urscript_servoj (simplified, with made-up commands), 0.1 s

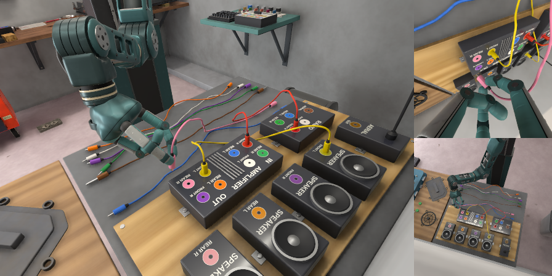R joints 44 17 98 4 -102 -86, 469 -224 131, 61 37 -70, 42 59 69, 21, tips 0 29 104, 12 7 151, -12 7 151. Torso joints 747. Base. Camera 791 -368 436, -63 48 -61, 65 76 -8
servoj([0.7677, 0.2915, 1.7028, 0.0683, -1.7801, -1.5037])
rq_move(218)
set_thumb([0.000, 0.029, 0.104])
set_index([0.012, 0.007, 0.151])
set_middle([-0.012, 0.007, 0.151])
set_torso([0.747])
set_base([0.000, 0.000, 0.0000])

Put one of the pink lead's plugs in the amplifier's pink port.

servoj([0.7719, 0.3124, 1.5514, 0.1713, -1.7425, -1.4488])
rq_move(245)
set_index([-0.001, -0.001, 0.143])
set_middle([0.001, 0.001, 0.143])
set_base([0.000, 0.000, -0.0001])
